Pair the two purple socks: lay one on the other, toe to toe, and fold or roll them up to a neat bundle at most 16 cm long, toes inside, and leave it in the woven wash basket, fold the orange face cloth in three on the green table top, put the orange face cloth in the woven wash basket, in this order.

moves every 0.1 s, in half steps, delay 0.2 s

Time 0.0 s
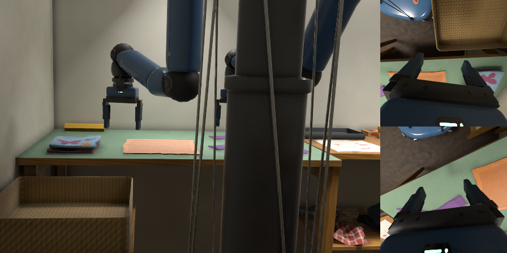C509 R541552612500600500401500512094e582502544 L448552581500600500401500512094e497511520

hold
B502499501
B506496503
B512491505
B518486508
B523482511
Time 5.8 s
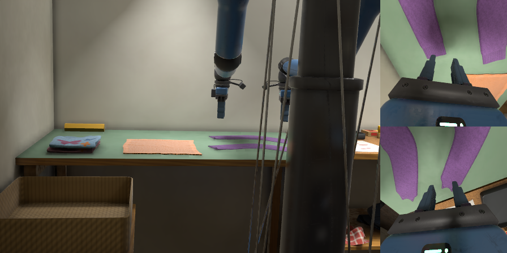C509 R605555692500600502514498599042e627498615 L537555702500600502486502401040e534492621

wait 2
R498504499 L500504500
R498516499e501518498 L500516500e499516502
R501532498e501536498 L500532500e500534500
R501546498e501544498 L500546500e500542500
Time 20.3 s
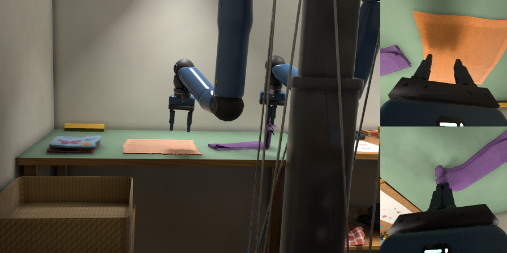C509 R580554654500599515400499509006e626526587 L494562638496600507400495504054e531529567

R422510505491476486500
R425520504489476484500
R430530503489476484500
R433538503490474483500
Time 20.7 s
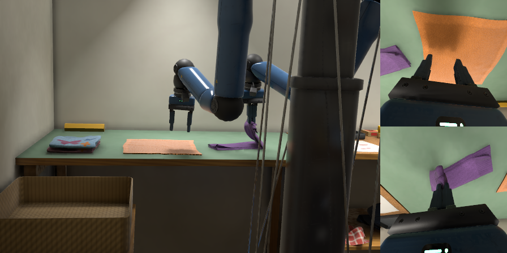C509 R562554655506599512401507490005e613521595 L494562638496600507400495504054e531529567

R440552503494472488500
R449564502496474492500
R464562501499478494500
R479550502500482497523
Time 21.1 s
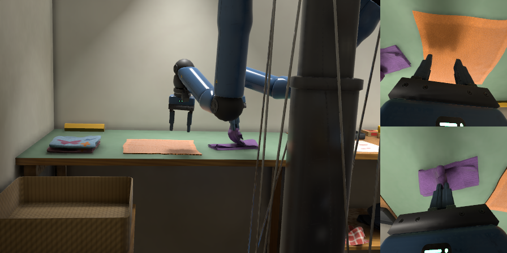C509 R547563656516598507406518470005e599513602 L493562638496600507400495504054e531529567

R493528500
R498508499500496500500
hold
hold
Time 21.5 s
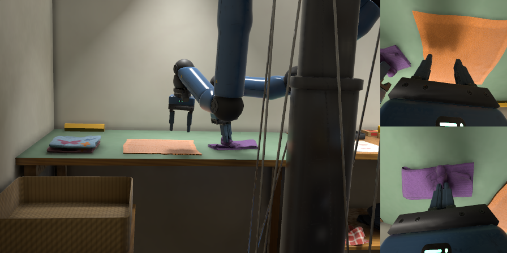C509 R541574656519598508411521458005e594509603 L493562638496600507400496504054e531529567

hold
hold
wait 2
R512462507 L517500507
R528430513500498500500 L540500517
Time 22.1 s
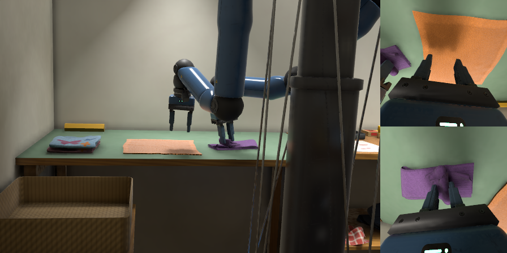C509 R541574656519598509412521458028e594509603 L494562638496600507400496504054e531529567

R553440519496484502500 L572498531499500502500
R577468524490470503500 L598496542498500503500
R587484530490464503500 L610496546498500503500
R589492531492462504500 L613498549498498503500
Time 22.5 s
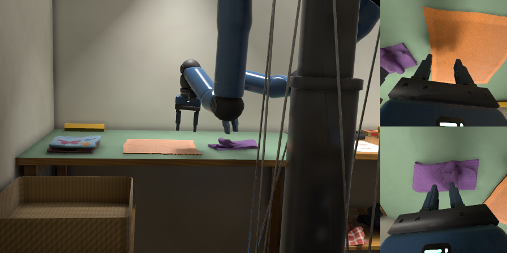C509 R547564659517598509414519453028e599512603 L502562642495600507400495504054e532529567

R587494530492464504500 L612498548
R587494530493464502500 L610498546500500500500
R587494530493464502500 L612498548500500500500
R587494530493464502500 L613498549
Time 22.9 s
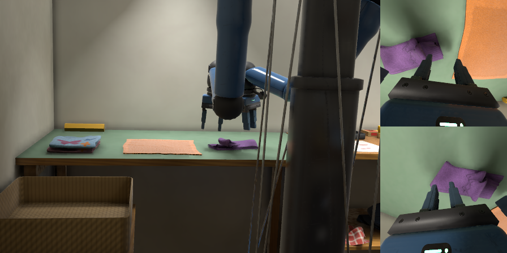C509 R567561665512599506430512430028e611518602 L527561652492600505400492504054e532529574

R589494531495464504500 L613500549500500500500
R592496533494462505500 L609506548497500500500
R601500535494458505500 L590516539494500501500
R608502540495454506500 L569524531493498502500
